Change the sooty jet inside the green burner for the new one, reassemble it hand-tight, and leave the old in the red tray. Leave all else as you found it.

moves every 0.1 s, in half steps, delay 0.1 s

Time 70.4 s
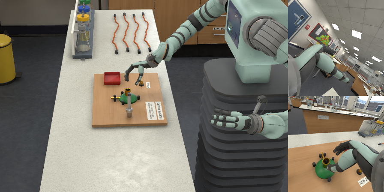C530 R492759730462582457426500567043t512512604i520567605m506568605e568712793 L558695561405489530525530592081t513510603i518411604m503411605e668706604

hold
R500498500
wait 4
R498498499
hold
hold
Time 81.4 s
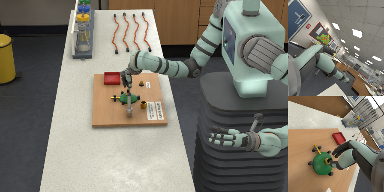C530 R487763724500600500460500591019t513524604i520555605m506555605e559744735 L558711561405489530525530592081t513510603i518411604m503411605e669713599

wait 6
R503498503
hold
hold
hold
R501504504
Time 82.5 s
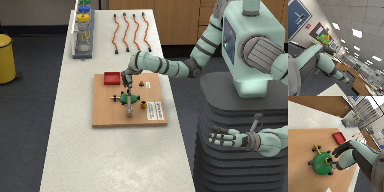C530 R488763724500600500459500591021t513522604i520556605m506556605e560744736 L558711561405489530525530592081t513510603i518411604m503411605e669713599

R503508503
R503512503
R503518503
R500516502
R500508502
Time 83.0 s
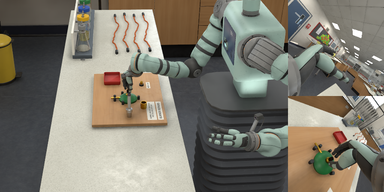C530 R488767725500600500460500591021t513522604i520556605m506556605e560745738 L558711561405489530525530592081t513510603i518411604m503411605e669713599

R500502502
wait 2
Rt500502500i500498500m500498500
Rt500504500i500496500m500496500
Rt500504500
Rt500504500i500496500m500496500
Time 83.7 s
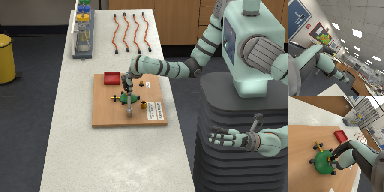C530 R488767725500600500459500591016t513525604i520553605m506553605e560745738 L558711561405489530525530592081t513510603i518411604m503411605e669713599

Rt500503500i500496500m500496500
Rt500503500i500496500m500496500
Rt500503500i500495500m500496500
Rt500503500i500501500m500495500
Rt500501500i500499500m500499500
Rt500506498i499496498m499498498
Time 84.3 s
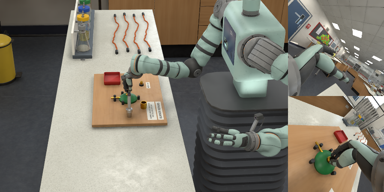C530 R488767725500600500459500591007t513529604i520549606m506548605e560745738 L558711561405489530525530592081t513510603i518411604m503411605e669713599

Rt501508497i499494498m499498498
Ri499495498m499497498
R500498502500496500500i499494499m500496499
R500498502500482500500
R500498502500464500500t500507498i499494498e498502558
R500498502500448500500t500508498
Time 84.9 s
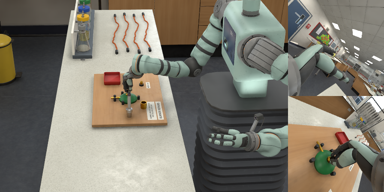C530 R488767724500600500450499587005t513530604i520549606m505546605e561745740 L558711561405489530526530592081t513510603i518411604m503411605e669713599

R501498504498436500500t500509498
R501498504498430499500t500510497i498494498e489474614
R500498502500430498500t499511496i498493497
R500498502500430498500i498492497m500498499
R500498502498430499500i498491497e489448596
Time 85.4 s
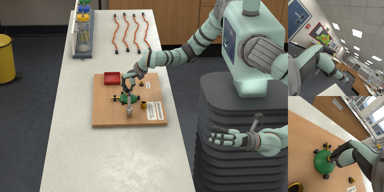C530 R488768725500600501407500535003t516531604i520550606m505544604e558738772 L558711561405489530526530592081t513510603i518411604m503411605e669713599

R500496502498428500500t496509497i498490497 L500498500
R500496502500428500500
R500496502500430498500i498489496m500501500
R500496500498432499500
R500496500498442500500
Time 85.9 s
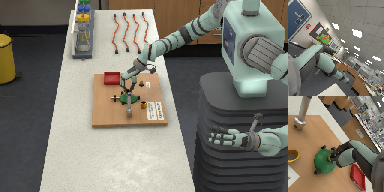C530 R488768725500600500405500470003t513532604i520550606m505544604e556724791 L558711561405489530526530592081t513510603i518411604m503411605e669713599

R500496502498456500500t498508497i499491497
R500496502498474500500
Ri498490497
Rt499503499i497491497m501500501
Rt499504499
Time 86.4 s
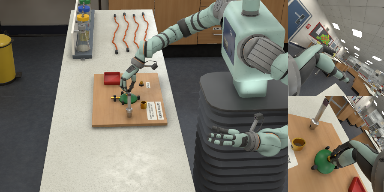C530 R488768725500600500413499450003t512532603i521550606m505545604e555720794 L558711561405489530526530592081t513510603i518411604m503411605e669713599

R502498500500496500500t499503499i498492497
R502498500500476500500t500505498
R502498500500450498500t500506498m500501500
R502498500500426498500t500507498i498490497
R502498501500410500500i497490496
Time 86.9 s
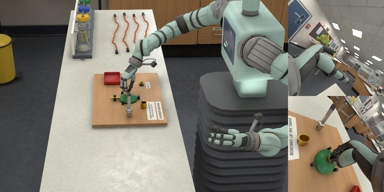C530 R488768725500600500436500423003t512532603i521550606m505545604e551713796 L558711561405489530526530592081t513510603i518411604m503411605e669713599

R502498501500404500500t501506498i497489496m500499500e464484480
R502498500500404500500i497491497
R504498499500402500500
R504498501500402500500i498490497m501500500
R504498501500402500500i498490496
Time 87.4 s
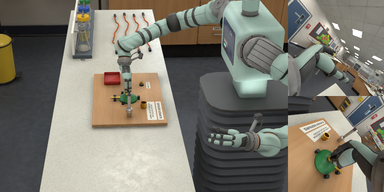C530 R487768725500600500524500403003t511532603i520550606m504545604e539711785 L557711561405489530526530592081t513510603i518411604m503411605e669714599

R504498501500402500500
R504498501502402500500
R505498503502402501500
R505498503502402501500m501502501
R503498505502404500500
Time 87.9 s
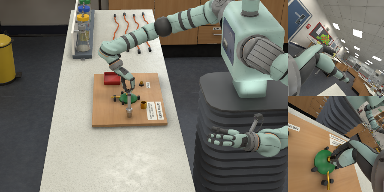C530 R487767724500600499592500462003t511531604i520549605m505544604e526707764 L558711560405489530525530592081t513510603i518411604m503411605e669713599

R503498505502404500500
R503498503502406501500
R501498504502418501500
R501498504500438502500t501506498i499493498m500502501e494490485
R501498506500466500500t500502499i500498499m500501500
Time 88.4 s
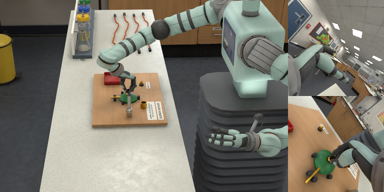C530 R488767724500600500594500535003t512531604i520549605m505544604e523705753 L558711560405489530525530592081t513510603i518411604m503411605e669714599

Rt500499500i500501500
Rt500499500
Rt500498500i499502500m500503500
Rt500497500i499502500m500504500
Ri500502500
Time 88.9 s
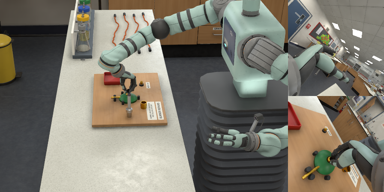C530 R488767724501600500590499544008t511528604i520551605m505546603e523704753 L558711561405489530526530592081t513510603i518411604m503411605e669713599

Rm500503501
Rt501500500
hold
Rt500501500
Rt500501500m501500500
hold
R500496502500504502500t500498500i500502500m501503500
R500496502500526502500t500496500i500503500m500508500
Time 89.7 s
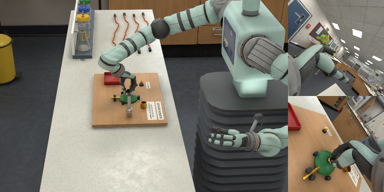C530 R488767725500600500590500544011t512527604i520553606m506549604e523704753 L558711561405489530526530592081t513510603i518411604m503411605e669713599

R500498502500552500500t501496501m500509501
R502498501500576500500m500505501
R501498504500592500500m500501501
R501496504498598500500
R503496503498600500500
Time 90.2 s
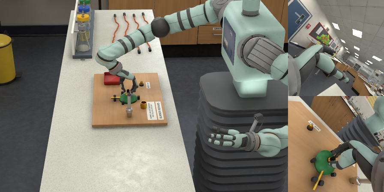C530 R487767725500600501599500490021t512523605i520556606m506557605e524704758 L558711561405489530526530592081t513510603i518411604m503411605e669713599

R503498503498602500500
R503498503498602500500
R503496503498600500500e548508587
R503496503498600500500
R502498501500602500500
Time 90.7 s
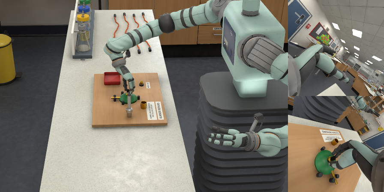C530 R487767725500600501539501408021t513523605i520556606m506556605e537707784 L558711561405489530526530592081t513510603i518411604m503411605e669713599

R502498501500602500500
R502498501499600502500
R504498501499600502500
R505496497498600500500
R505496495498600500500
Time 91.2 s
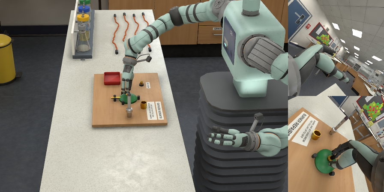C530 R488768726501600501446502416021t513523605i520556606m506556605e547705797 L558711561405489530526530592081t513510603i518411604m503411605e669713599

R501496496499600502500
R500496498500602502500
R500498500500604502500
R498498500500602502500
R500498500502602501500
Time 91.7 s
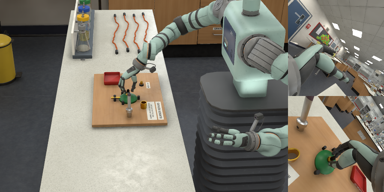C530 R488767725501600499400501497021t513523605i520556606m506556605e550722788 L558711561405489530525530592081t513510603i518411604m503411605e669713599

R500498498502602501500
R500496498502600500500
R501496498502598500500
R501498498504584499500e532562348
R502500500504564499500
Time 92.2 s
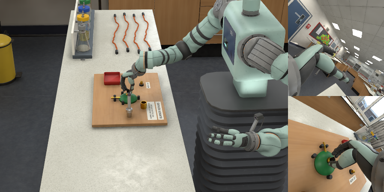C530 R487767724499600498440501580020t513523605i520556606m506556605e554741754 L558711561405489530525530592081t513510603i518411604m503411605e669713599

R506502501503536497500
R504502501
hold
hold
hold
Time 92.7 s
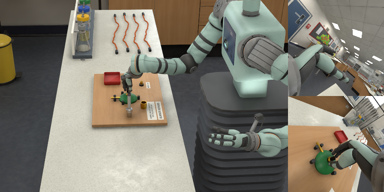C530 R488767724500600500459500591020t513523605i520556606m506556605e556743745 L558711561405489530525530592081t513510603i518411604m503411605e669713599

hold
hold
hold
Rt500506500i500494500m500495500e506504492
hold
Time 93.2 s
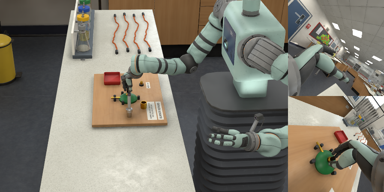C530 R488767724500600500459500591020t513523605i520556606m506556605e557743744 L558711561405489530525530592081t513510603i518411604m503411605e669713599

R502498501t500506500i500494500m500494500
Rt500506500i500494500m500494500
Rt500506500m500494500
Rt500506499i499499499m500499499
Rt500505498i499496498m499497498
